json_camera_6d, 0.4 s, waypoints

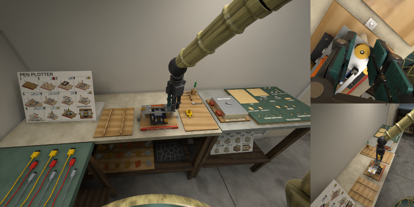R 105 9 692, 0 78 63, 46 56 -69, 30. Base. Head -3 39. Camera 550, 0 -78 -63
{"arm": {"position": [0.105, 0.009, 0.692], "rotation": [0.887, -0.293, 0.357, 0.462, 0.557, -0.690], "gripper": 0.030}, "base": [0.000, 0.000, 0.000], "head": [-0.050, 0.679]}

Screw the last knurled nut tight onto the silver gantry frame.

{"arm": {"position": [0.105, 0.010, 0.692], "rotation": [0.210, -0.615, 0.760, 0.978, 0.134, -0.162], "gripper": 0.030}, "base": [0.000, 0.000, 0.000], "head": [-0.049, 0.680]}
